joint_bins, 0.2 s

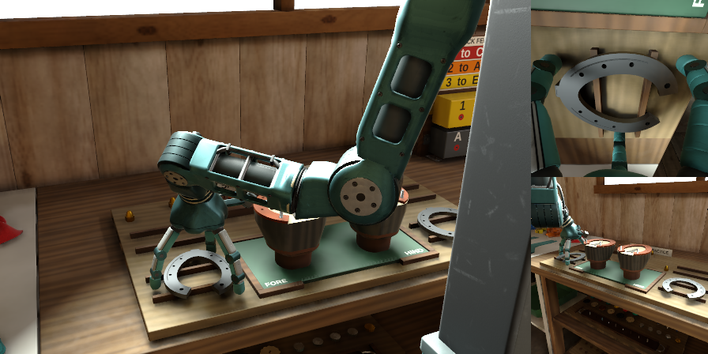R joints -49 8 90 -38 -89 -105, 365 229 909, -2 1 -100, -88 48 2, 147, tips 0 -82 153, 70 41 153, -70 41 153. Torso joints 836. Base. Camera -417 442 1417, 85 -36 -38, -39 -92 0

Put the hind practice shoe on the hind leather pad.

125 130 127 122 115 146 255 128 128 128 128 128 128 128 128 128 128 128 128 128
